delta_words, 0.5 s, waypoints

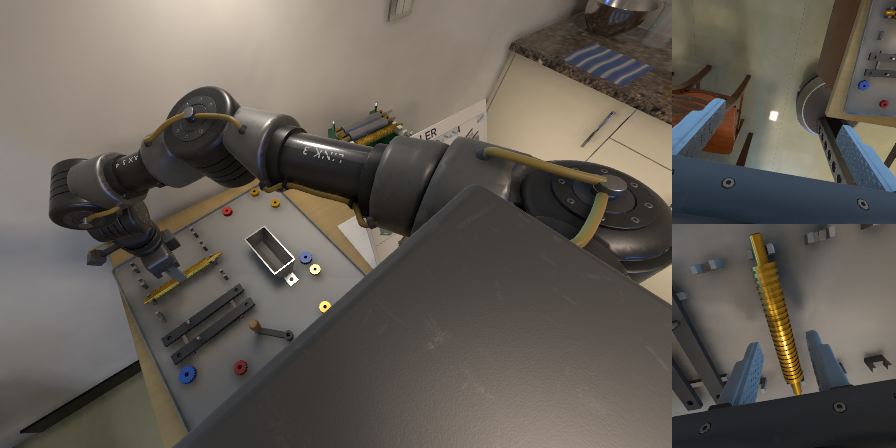R -375 608 284, 0 100 0, -65 0 76, 43. L -545 279 -64, 0 100 0, 85 0 53, 110. Base. Head -42 56. Camera 675, 0 83 56, 100 0 0

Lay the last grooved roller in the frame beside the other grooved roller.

R right 1 down 32 near 3 tipaway 0 L right 0 B500500500
